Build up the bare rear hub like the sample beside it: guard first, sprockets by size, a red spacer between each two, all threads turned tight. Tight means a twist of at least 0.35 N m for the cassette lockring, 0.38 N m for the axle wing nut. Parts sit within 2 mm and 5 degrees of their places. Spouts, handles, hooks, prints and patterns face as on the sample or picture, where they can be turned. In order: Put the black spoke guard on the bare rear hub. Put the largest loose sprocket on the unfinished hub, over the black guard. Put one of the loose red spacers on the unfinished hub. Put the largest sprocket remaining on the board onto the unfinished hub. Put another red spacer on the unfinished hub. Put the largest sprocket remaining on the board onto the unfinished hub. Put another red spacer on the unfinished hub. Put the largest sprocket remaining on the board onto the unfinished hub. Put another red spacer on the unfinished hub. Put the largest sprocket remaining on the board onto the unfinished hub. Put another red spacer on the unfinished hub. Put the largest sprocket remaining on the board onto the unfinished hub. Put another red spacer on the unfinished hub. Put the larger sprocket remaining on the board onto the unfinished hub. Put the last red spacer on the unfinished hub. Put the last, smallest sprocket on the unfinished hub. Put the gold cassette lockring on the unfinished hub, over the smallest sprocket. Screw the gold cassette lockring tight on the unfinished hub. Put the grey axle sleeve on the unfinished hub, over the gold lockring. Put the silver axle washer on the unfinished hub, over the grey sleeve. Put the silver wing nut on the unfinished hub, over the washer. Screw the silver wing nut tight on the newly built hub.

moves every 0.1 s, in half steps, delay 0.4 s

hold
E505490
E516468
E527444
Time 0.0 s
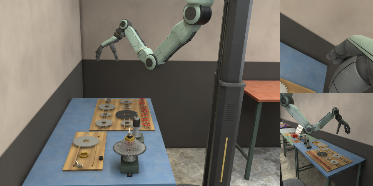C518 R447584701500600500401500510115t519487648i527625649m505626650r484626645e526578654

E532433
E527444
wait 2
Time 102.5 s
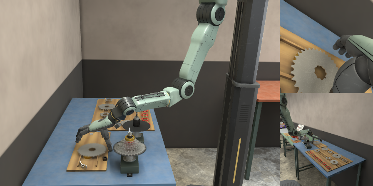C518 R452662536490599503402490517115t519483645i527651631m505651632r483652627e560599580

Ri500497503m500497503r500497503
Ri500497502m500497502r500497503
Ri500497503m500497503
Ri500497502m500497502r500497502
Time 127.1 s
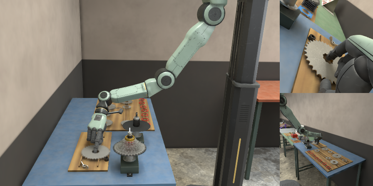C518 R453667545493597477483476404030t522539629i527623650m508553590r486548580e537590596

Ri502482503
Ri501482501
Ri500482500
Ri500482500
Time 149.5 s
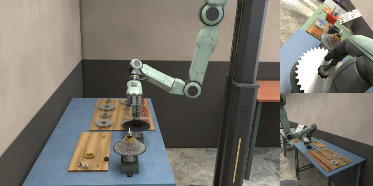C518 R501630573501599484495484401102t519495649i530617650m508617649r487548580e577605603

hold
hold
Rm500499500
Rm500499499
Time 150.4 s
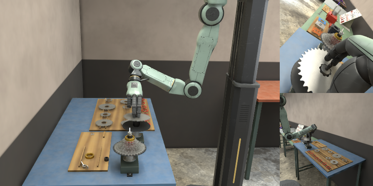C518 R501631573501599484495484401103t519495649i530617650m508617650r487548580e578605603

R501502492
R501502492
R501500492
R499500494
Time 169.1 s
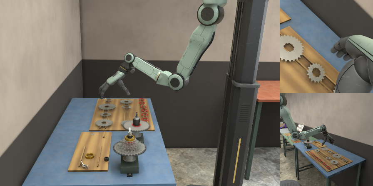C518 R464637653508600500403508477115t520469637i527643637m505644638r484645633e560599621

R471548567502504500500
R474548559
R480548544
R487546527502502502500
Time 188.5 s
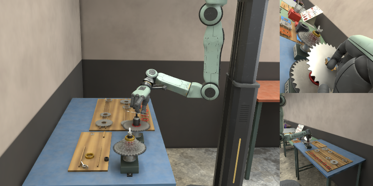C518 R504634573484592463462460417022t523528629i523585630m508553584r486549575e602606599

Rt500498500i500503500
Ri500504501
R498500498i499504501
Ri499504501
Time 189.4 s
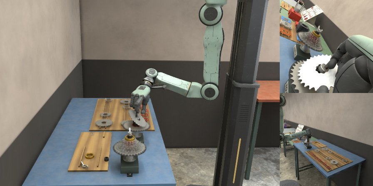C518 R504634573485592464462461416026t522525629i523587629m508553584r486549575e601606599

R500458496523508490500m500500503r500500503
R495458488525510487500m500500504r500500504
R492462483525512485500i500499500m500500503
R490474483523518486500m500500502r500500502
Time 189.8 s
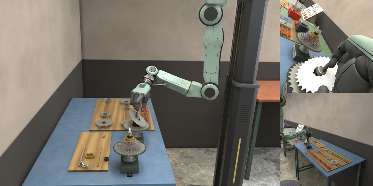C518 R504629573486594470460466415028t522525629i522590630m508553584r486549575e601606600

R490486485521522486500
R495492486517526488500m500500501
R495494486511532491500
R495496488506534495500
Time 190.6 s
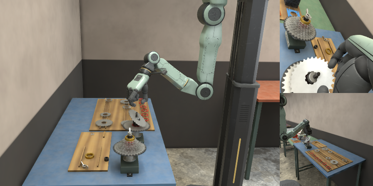C518 R501620568500600499429500430027t523525629i522588630m508553589r486549579e592606602

R501498488500534500500
R503498490500534500500
R507498489500534502500
R511498491498534504500
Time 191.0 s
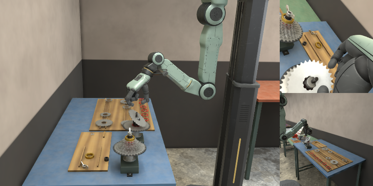C518 R501619565501600499415500448027t523525629i522588630m508553590r486549579e595606602

R513500493498534504500
R514502495499534506500
R514502495499532506500
R514500497499532506500
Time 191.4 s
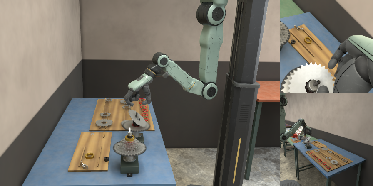C518 R502618563500600499404499473027t523525629i522588630m508553590r486549579e597606603

R516502496501534506500
R516502496501534506500
R514502497501532506500
R508500499500520504500
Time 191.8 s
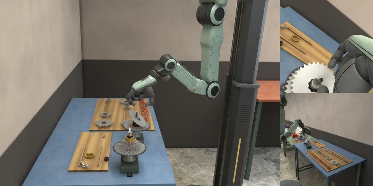C518 R505619562495600498400495499027t523525629i522588630m508553590r486549579e601606607

hold
hold
hold
Rt500499501i500501502m500500501
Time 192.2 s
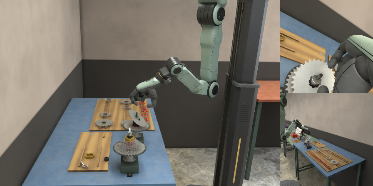C518 R508619561489599500403490523027t523525629i522588630m508553590r486549579e601606609

Rt500494509i500509511m500501513
Rt499481518i502523519m498517540
Rt501470517i504531515m499543554
Rt499471509i507524506m501567543
Rt498483501i507512500m502551519
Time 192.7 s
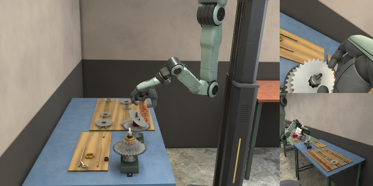C518 R508619561489599500403490524028t522524630i522589632m508552590r486549579e600606609

Rt497493500i505504500m502532504
Rt498496499m501513500
hold
Rt500499500
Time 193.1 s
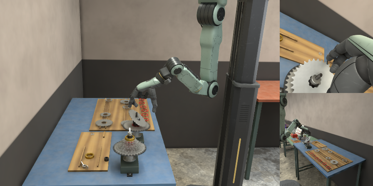C518 R508619561490599500403490524103t522492648i527623649m507605649r486549579e600606609

R500502500t500506501i500496501m500498500
R500506500t500510502i500492501m500494500
R502508500t500511501i500490500m500491500
R502510500502500502500t500509501i500491500m500489500
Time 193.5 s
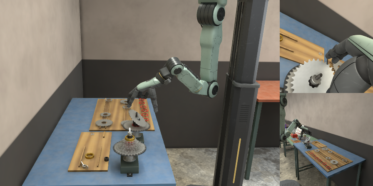C518 R508619561489599500403490524115t520487647i531625649m508626650r486549579e600606609

R502512498t500506500i500497500m500495500
R502510498i500497500m500495500
R502510500t500497500m500498500
R502512500500500502500t500510501i499490501m500491500r500500497
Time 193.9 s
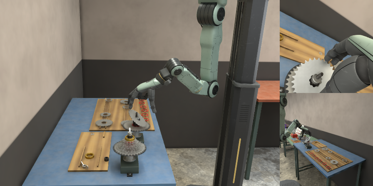C518 R508620561489599501403489524101t519496649i531615650m508618650r486549579e601606609

R502510500t500497499i500500499m500499500r500500501
Rt500496498i500502500r500500501
Rt500492498m500503500
R500500500t500499499i500502500
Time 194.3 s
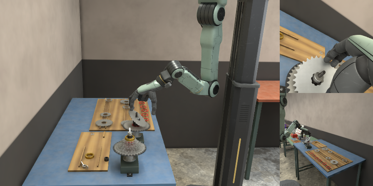C518 R508623561488599501404488524090t519501651i531609650m508611650r486549579e602606611

Rt500501500i500499500m500499500
R500502500t500516501i500492500m500491499r500500498
R500508500t500501500i500501500m500501500r501500500
R500514500t500507500i500497500m500498500r500500499
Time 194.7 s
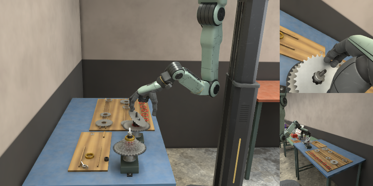C518 R508624561488599501404488524094t519498649i531611650m508611650r486549580e603605611

R500514500t500494499i500504500m500505501r500500501
R500512500m500502500
R500510500
R498510500
R498508502i500501500
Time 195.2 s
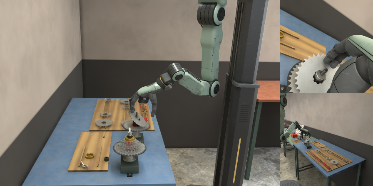C518 R508626561488599502404488524083t519506649i531608650m508608650r487549579e604605612

R500508502500500502500
R500508500
R500508500500500502500
R500506500500500502500m500501500
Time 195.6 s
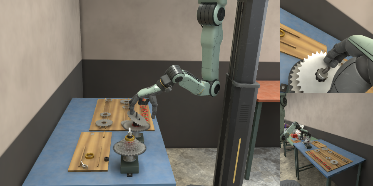C518 R508628561488599501404488524090t519502649i531611650m508611650r487549580e604605612

R498506500500500502500
R498506500500500502500
R498504500500500502500
hold
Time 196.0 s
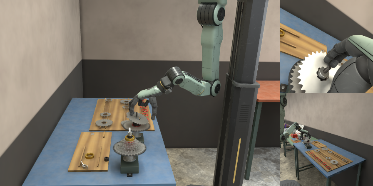C518 R508630561486599502404486524091t519501649i531611650m508611650r487549580e605605614

hold
hold
R498502502500500502500
R494502505500500504500
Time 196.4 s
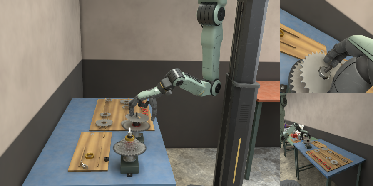C518 R508630561485599502404485524091t519501649i531611650m508611650r487549580e606605614

R494502505
R494502505
R492502505
R494502503
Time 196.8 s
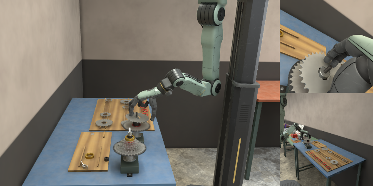C518 R507631562483598502404483524091t519501649i531611650m508611650r487549580e606605615

R496502502m499500501
R494502503
Rm499500500
R496502500t500501500i500501500
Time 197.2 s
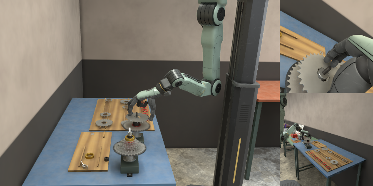C518 R506631563483598502404483524091t519501649i531611650m508611650r487549580e606605614

Rt500506500i500498500m501497499r500500499
Rt500500499i500500499m501500500r500499500
Rt500499500r500500501
Ri500501500r500500501
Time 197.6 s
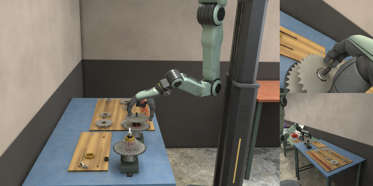C518 R505631563483598502404483524091t519501649i531611650m507611650r487549580e606605614

hold
R504500498
R508502495
R508504497
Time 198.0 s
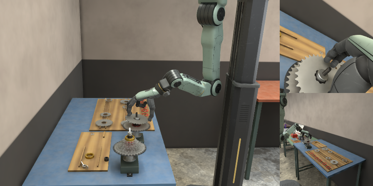C518 R505631563483598502404483524091t519501649i531611650m508611650r487548580e606605614

R508506497
R504506500
R498506500
R496504500
R494502501
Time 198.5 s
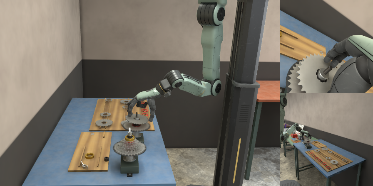C518 R506632562483598502404483524091t519501649i531611650m508611650r487548580e606605615

R494500503
R494500503
hold
hold
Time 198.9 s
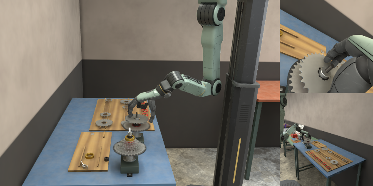C518 R506633562483598502404483524091t519501649i531611650m508611650r487548580e606605615

hold
R498500500
hold
R496500500
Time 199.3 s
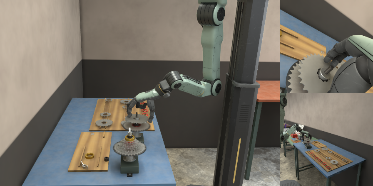C518 R505633563483598502404483524091t519501649i531611650m508611650r487548580e606605614

R496502498
R497502494
R497500492
R497500490
R497500488
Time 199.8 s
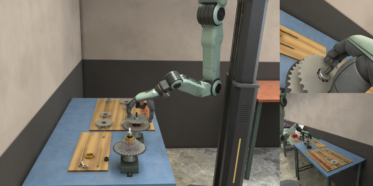C518 R504633563483598502404483524091t519501649i531611650m508611650r487548580e606605614

R497500488
R495500490
R495500490
R495498490
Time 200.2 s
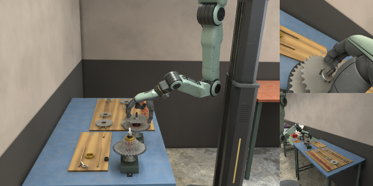C518 R504633561483598502404483524091t519501649i531611650m508611650r487548580e605605613

R495498490
R495500492
R497502494
R497500494
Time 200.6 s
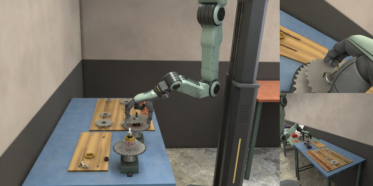C518 R503633559483598502404483524091t519501649i531611650m508611650r487548580e603605612

R497500494
R498500496
hold
hold
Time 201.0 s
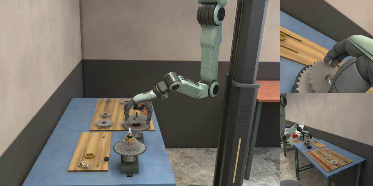C518 R502633557483598502404483524091t519501649i531611650m508611650r487548580e601606610

hold
R502496498
R506490495
R502476502499500494500
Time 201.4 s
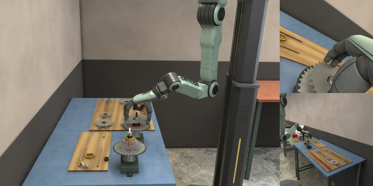C518 R501633556483598502404483524091t519501649i531611650m508611650r487548580e601606610

R495468515499500486500
R489480531498500478500
R486496542497500474500
R491500527498500482500
R497500508
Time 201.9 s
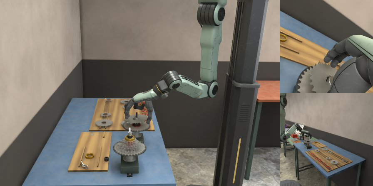C518 R502631556484599502404484524091t519501649i531611650m508611650r487548580e600606609

hold
R502500500500500502500
hold
hold
